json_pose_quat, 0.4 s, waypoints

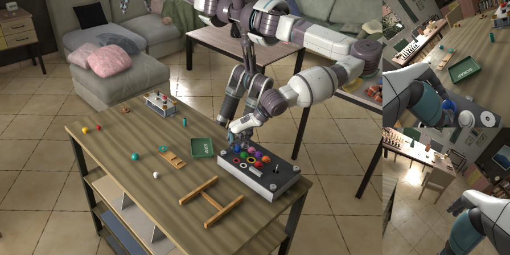R 418 -459 1313, -1 0 -100, 90 -44 -1, 119, tips 21 -14 152, 30 130 154, 6 130 155. L 552 490 984, 0 -1 -100, -84 55 0, 12, tips 21 -35 153, 23 -79 154, 9 -56 79. Base. Camera 1390 1165 1862, -52 -61 -60, -76 65 0
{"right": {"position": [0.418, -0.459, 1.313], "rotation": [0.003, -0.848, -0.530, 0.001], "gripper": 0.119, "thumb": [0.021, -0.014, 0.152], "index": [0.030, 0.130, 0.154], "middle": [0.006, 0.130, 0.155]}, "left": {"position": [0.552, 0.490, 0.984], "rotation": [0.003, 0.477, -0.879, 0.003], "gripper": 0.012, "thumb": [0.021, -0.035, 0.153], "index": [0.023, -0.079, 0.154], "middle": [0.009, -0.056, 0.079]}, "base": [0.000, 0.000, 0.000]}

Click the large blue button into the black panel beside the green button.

{"right": {"position": [0.419, -0.459, 1.313]}, "left": {"position": [0.553, 0.490, 0.975], "rotation": [0.006, 0.476, -0.879, 0.001], "gripper": 0.000, "thumb": [0.023, -0.044, 0.151], "index": [0.024, -0.070, 0.152]}}
